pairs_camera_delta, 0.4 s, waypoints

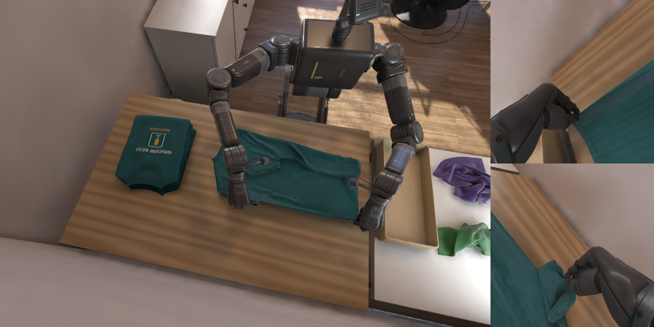R -5 147 975, 1 40 92, 13 91 -40, 0, tips 15 40 124, 21 52 126, 3 48 126, -13 47 121, -28 48 110. L 442 228 985, 2 40 92, 26 -89 38, 0, tips 15 -41 125, 21 -53 127, 2 -50 127, -12 -47 122, -28 -49 110. Base. Camera 1070, -1 -40 -92

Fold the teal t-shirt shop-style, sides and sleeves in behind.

R: position x=-4 y=+18 z=+9 rotation rx=-0.4 ry=-1.2 rz=-2.2 grip=+1 thumb thumb_x=+4 thumb_y=+35 thumb_z=-19 index index_x=-3 index_y=-21 index_z=-10 middle middle_x=+2 middle_y=-12 middle_z=-6 ring ring_x=+0 ring_y=+0 ring_z=+0 little little_x=+0 little_y=+0 little_z=+0 | L: position x=-2 y=+10 z=+4 rotation rx=-0.1 ry=+0.0 rz=+0.0 thumb thumb_x=+6 thumb_y=-40 thumb_z=-21 index index_x=-2 index_y=+23 index_z=-11 middle middle_x=+4 middle_y=+14 middle_z=-8 ring ring_x=+0 ring_y=+0 ring_z=+0 little little_x=+0 little_y=+0 little_z=+0 | base forward=+0 left=+0 turn_left=+0.0
